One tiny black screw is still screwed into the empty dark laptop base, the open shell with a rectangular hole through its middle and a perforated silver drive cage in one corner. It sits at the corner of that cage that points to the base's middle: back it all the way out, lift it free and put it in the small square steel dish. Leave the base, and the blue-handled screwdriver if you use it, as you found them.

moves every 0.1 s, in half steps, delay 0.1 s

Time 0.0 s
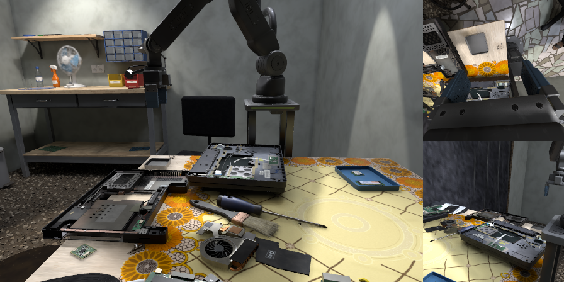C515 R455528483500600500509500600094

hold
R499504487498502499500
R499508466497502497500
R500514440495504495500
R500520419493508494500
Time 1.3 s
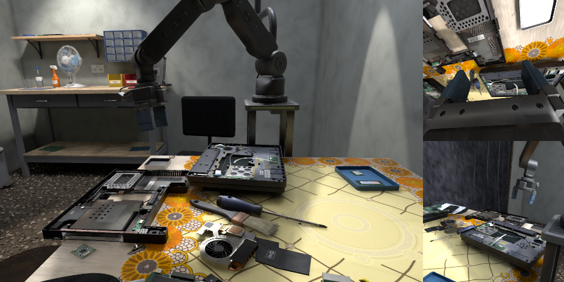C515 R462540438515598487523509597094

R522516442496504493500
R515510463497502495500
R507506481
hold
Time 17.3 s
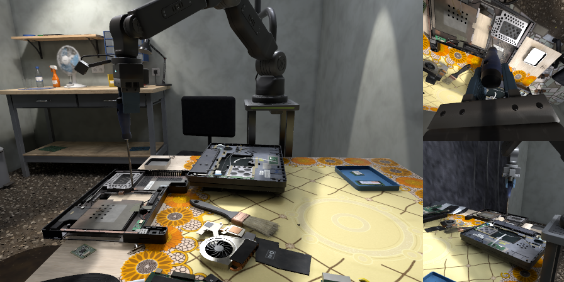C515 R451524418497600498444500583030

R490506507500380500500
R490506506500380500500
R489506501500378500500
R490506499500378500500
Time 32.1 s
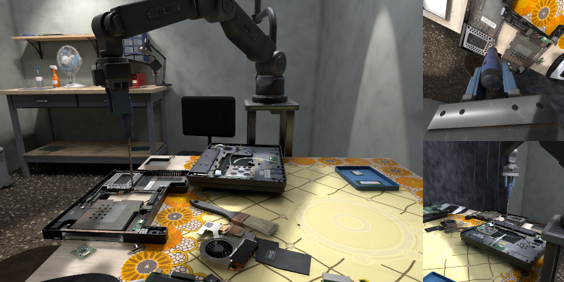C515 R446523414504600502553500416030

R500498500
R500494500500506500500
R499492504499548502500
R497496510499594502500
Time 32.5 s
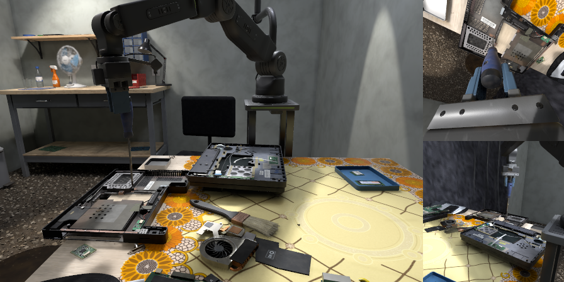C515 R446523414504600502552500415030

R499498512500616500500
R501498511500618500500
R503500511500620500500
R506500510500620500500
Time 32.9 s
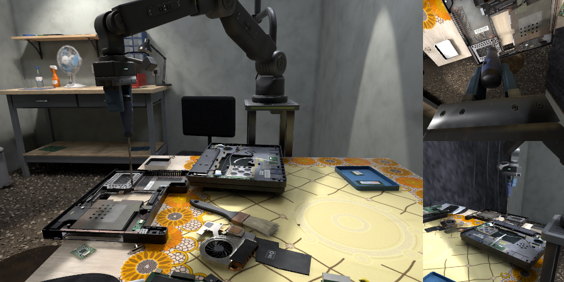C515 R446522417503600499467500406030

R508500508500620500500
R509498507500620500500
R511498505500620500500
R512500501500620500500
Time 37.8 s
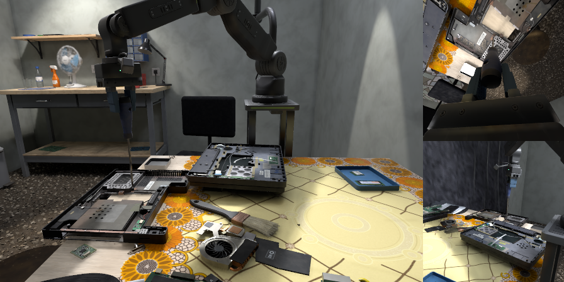C515 R446523418503600498431500428030

R497506489500378500500
R497506489500378500500
R501506490498378499500
R503506490498386499500
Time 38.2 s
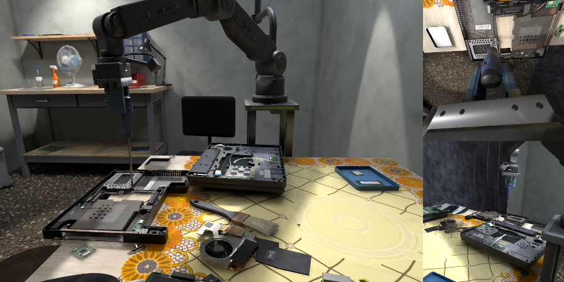C515 R445523415504600501514500401030

R504506493500428500500
hold
hold
R500506500500498500500
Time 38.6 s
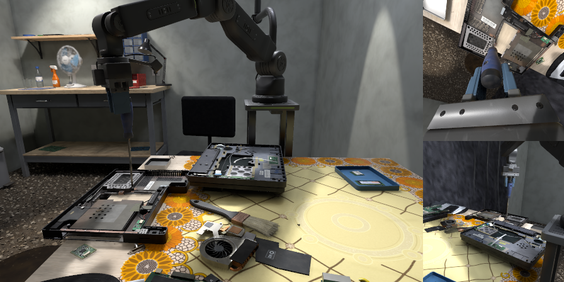C515 R446523414503600502553500415030

hold
hold
R500498500
R500494500500508500500
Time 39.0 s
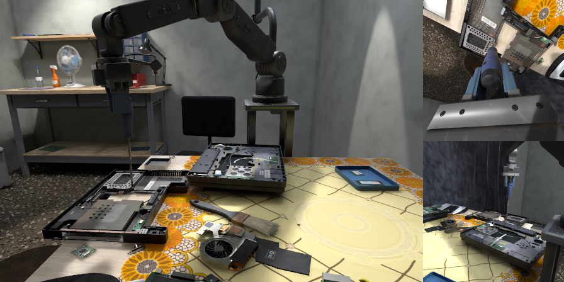C515 R446523414503600502554500416030

R499492504500550500500
R497494510500594500500
R499498512500614500500
R501500511500618500500
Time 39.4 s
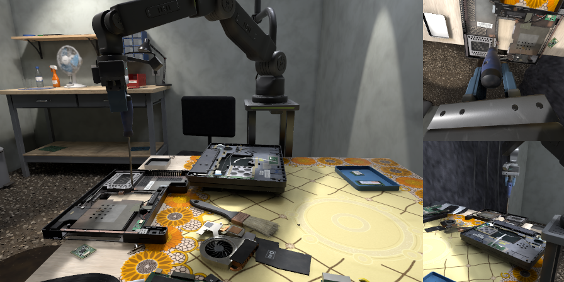C515 R445522416504600500510500401030

R503500511500620500500
R506498510500620500500
R508500508500620500500
R509500507500620500500
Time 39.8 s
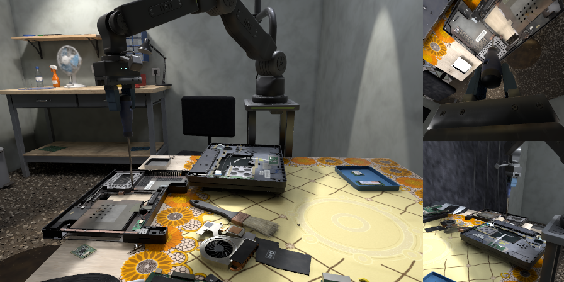C515 R446522418503600497429500429030

R511500505500620500500
R512498501500620500500
R511500499501620498500
R511500497501620498500
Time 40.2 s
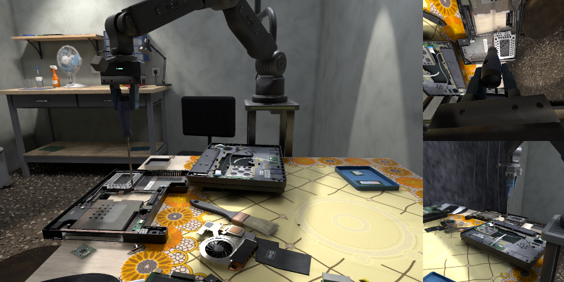C515 R449522419499600496401500511030

R510498494500620500500
R508498492500620500500
R507500490500620500500
R505500489500620500500
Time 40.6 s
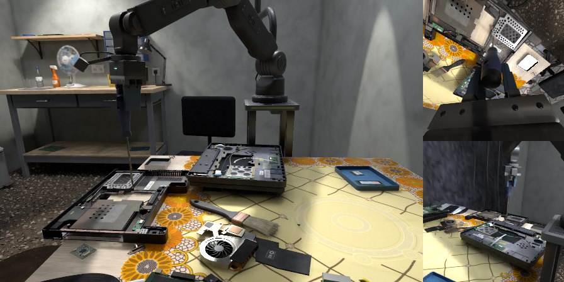C515 R451522417497600498446500584030

R501500488500620500500
R499500489500620500500
R497500489500620500500
R494500490500620500500
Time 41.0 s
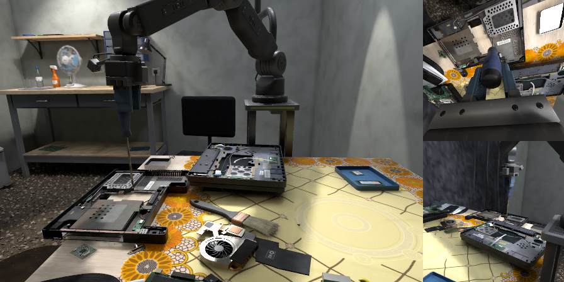C515 R451522415497600502532500595030

R492500492500620500500
R491500493499620502500
R488500497500620500500
R488498499500620500500
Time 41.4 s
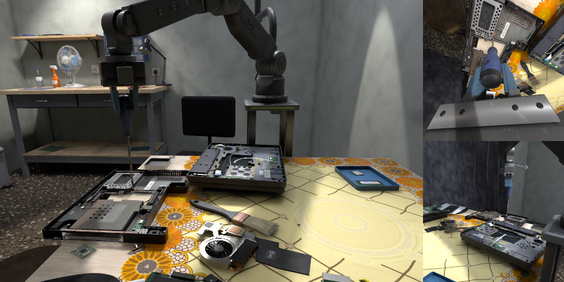C515 R449522413499600504594500534030

R489500501500620500500
R491500502499612502500
R493500502500570500500
R498500501500526500500
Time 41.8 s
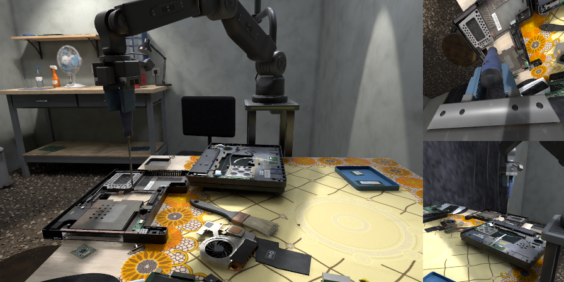C515 R447522413502600503589500454030

R500500500
hold
hold
R500506500
R500512500500492500500
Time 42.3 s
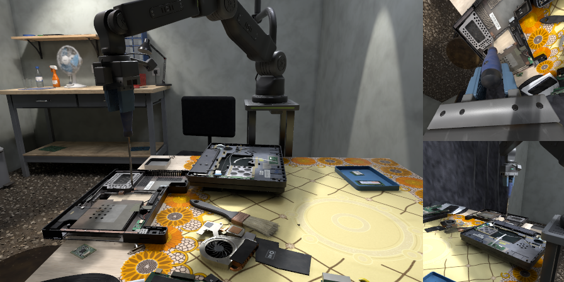C515 R447522413502600503586500450030

R504510499500450500500
R509506496500406500500
R511506497500384500500
R512506501500380500500
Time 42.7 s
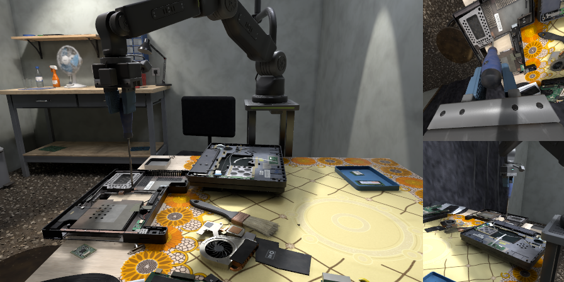C515 R448523413501600503598500483030

R512504503500378500500
R511506505500378500500
R508506508500378500500
R506506510500378500500
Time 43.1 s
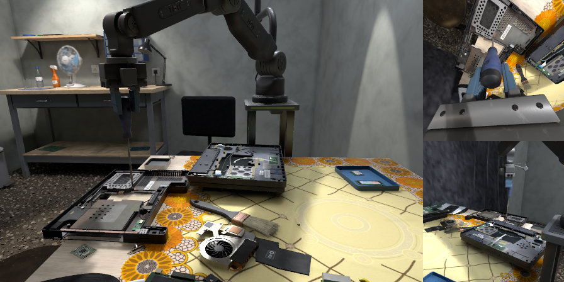C515 R450523414498600503575500566030

R503506511500380500500
R501506513500380500500
R499506512500378500500
R497506512500378500500
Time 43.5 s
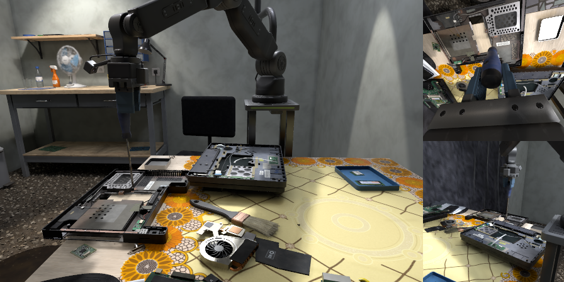C515 R451523416497600500507500600030

R495506511499378502500
R493506509499378502500
R490506506500380500500
R489506503500380500500
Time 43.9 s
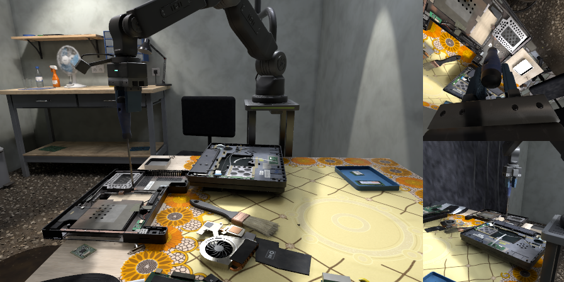C515 R450523418498600497419500559030

R489506503499378502500
R490506499499378502500
R488506497500380500500
R489506495500380500500
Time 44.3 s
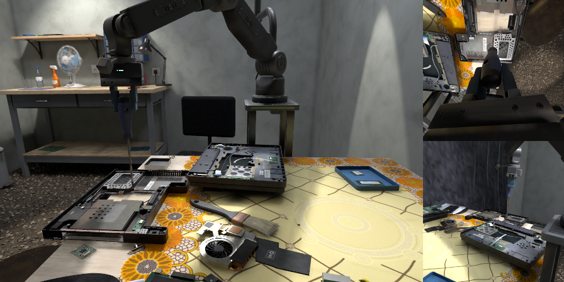C515 R448523419501600496403500475030

R491506493500378500500
R494506490499378502500
R497506489500378500500
R497506489500378500500
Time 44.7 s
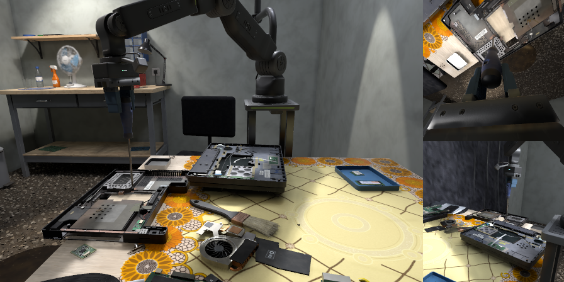C515 R446523417503600499459500409030

R501506490498378499500
R503506490500388500500
R502506492500428500500
hold
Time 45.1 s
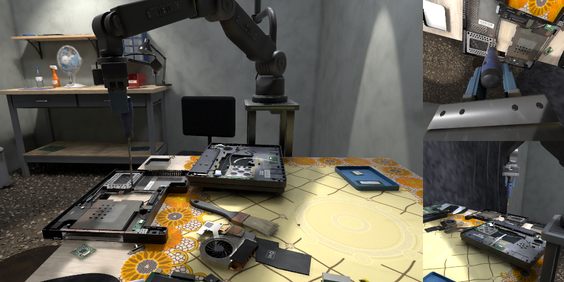C515 R446523415504600502543500410030

hold
hold
R502498501
R502494501499506502500
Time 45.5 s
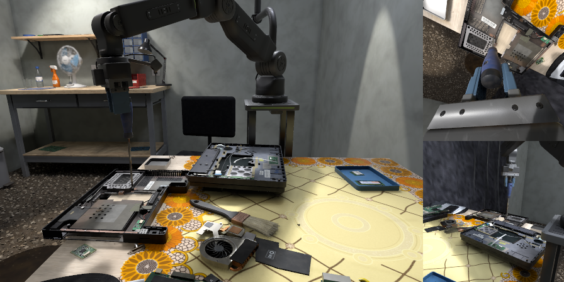C515 R446523414504600502553500415030

R499492504500548500500
R498496508500594500500
R497498512500616500500
R501498513500618500500
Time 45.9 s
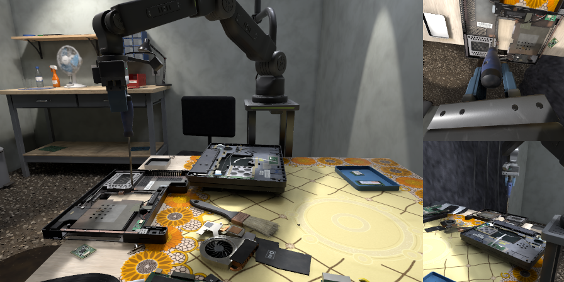C515 R446522415504600500510500401030

R503500511500620500500
R506500510500620500500
R508500508500620500500
R509498507500620500500
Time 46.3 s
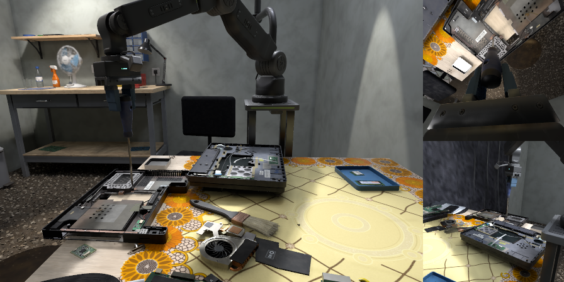C515 R446522418502600497429500430030

R510500503500620500500
R512500501500620500500
R513500499500618500500
R511498497500618500500
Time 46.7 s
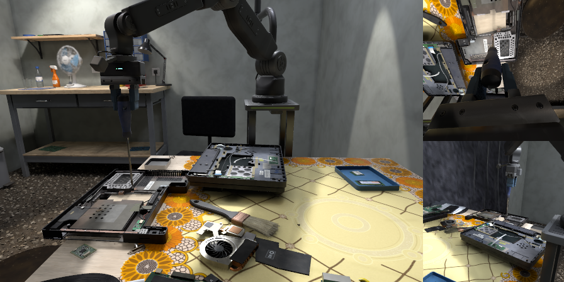C515 R448522419499600496400499500030

R510498494500620500500
R508500492500620500500
R507500491498620499500
R505500489498620499500
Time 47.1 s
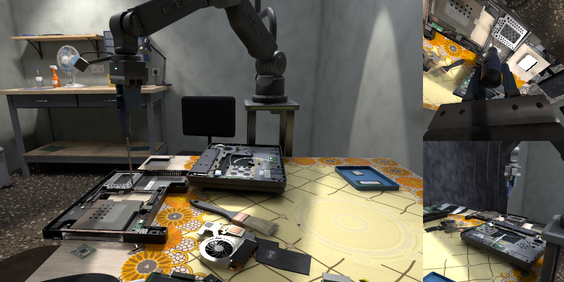C515 R451522417496600498446499584030

R501500488500620500500
R499500487500620500500
R497500489500620500500
R494500490500620500500
